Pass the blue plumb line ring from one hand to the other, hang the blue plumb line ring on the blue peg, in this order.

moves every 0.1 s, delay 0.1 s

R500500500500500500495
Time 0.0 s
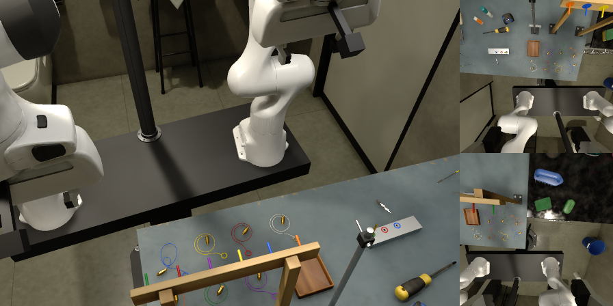C548 R436610316500600500407500464080e368596405 L532593384500600500407500464080e523595486

R501503501
R502508504500500500493
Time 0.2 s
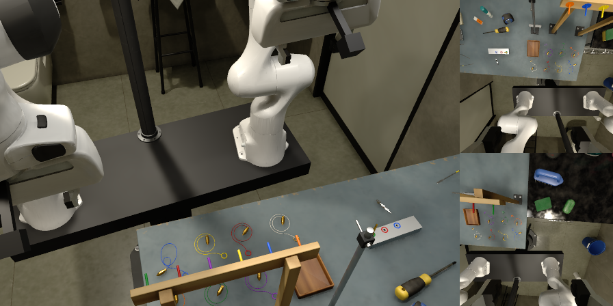C548 R436610316500600500407500464080e368596405 L532593384500600500407500464080e523595486

R505517508
R509526511
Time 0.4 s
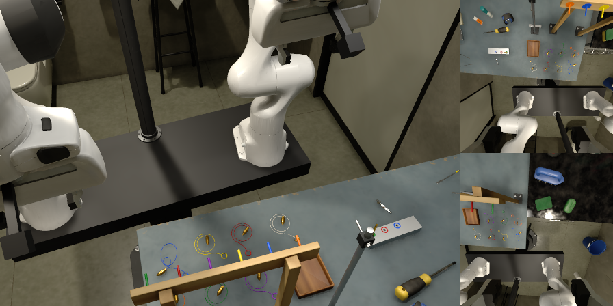C548 R437614318500600500407500464073e367595407 L532593384500600500407500464080e523595486

R512534515500499500493
R513540518
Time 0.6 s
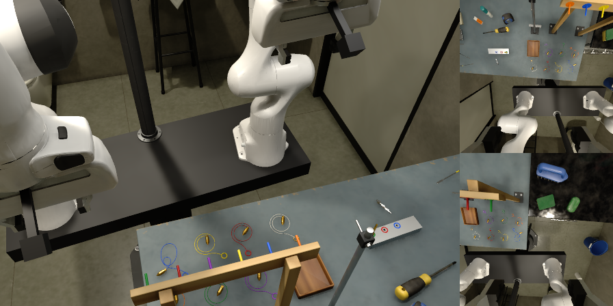C548 R439620320500600500407500464066e366595408 L532593384500600500407500464080e523595486

R514543519499499500493
R514544519
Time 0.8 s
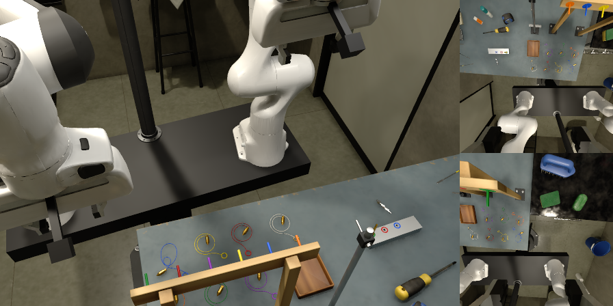C548 R443631326499600500407500463059e364595413 L532593384500600500407500464080e523595486

R515545518500500499493
R516545517500499499500
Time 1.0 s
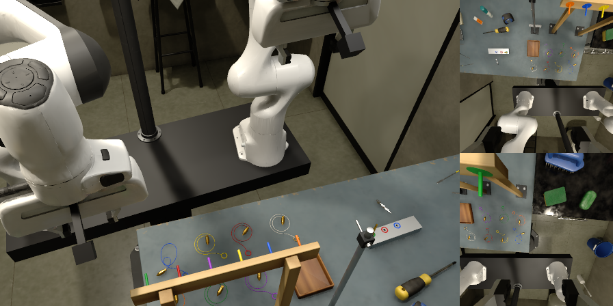C548 R446641330500600500407500463052e363595416 L532593384500600500407500464080e523595486

R516545515500499500493
R516545515
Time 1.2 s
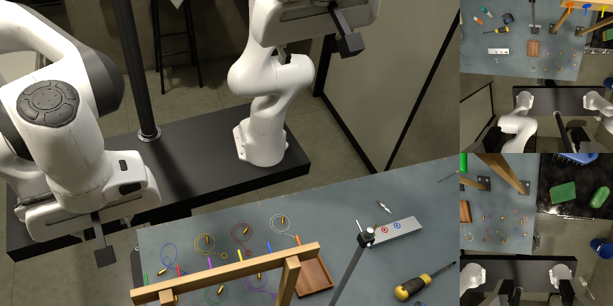C548 R448649332500600501408500462045e363595416 L532593384500600500407500464080e523595486

R516546515499499499493
R516546515
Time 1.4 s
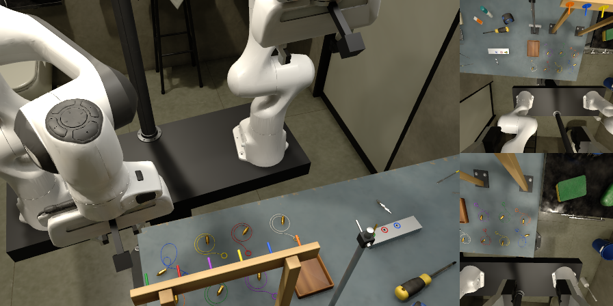C548 R452659336499600501408500462038e363595416 L532593384500600500407500464080e523595486

R516545514500499500493
R517546514
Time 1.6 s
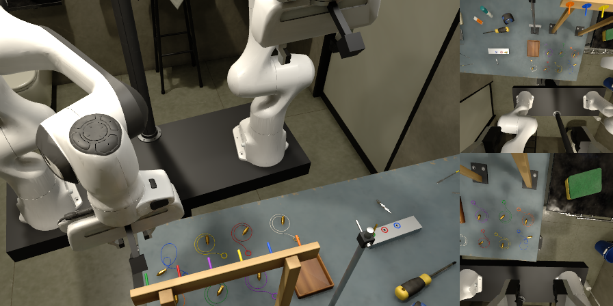C548 R455669339500600500408500461031e364595416 L532593384500600500407500464080e523595486

R517546515500499499494
R516546515
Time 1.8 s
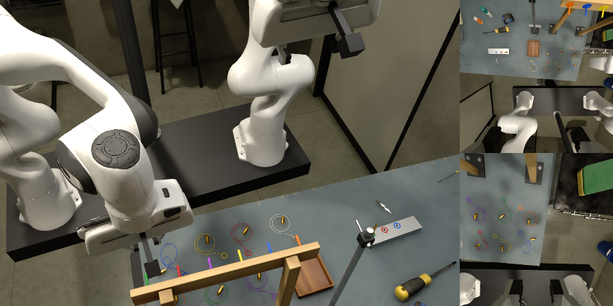C548 R460682343499600501408500460025e368595412 L532593384500600500407500464080e523595486

R516546514
R516546514
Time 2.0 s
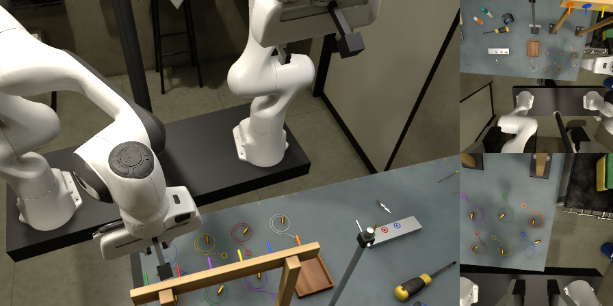C548 R462690346500600501408500460025e370596411 L532593384500600500407500464080e523595486

R514547513
R512548511499499500500
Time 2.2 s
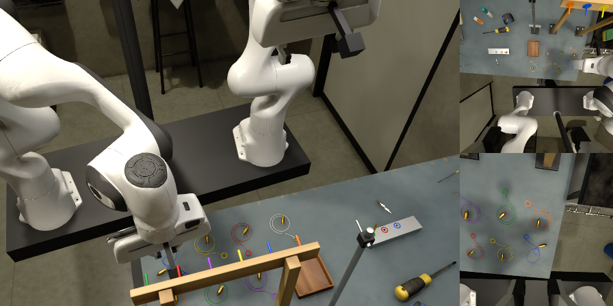C548 R466703350500600501408500460025e376597405 L532593384500600500407500464080e523595486

R510548508
R508549507500499499500
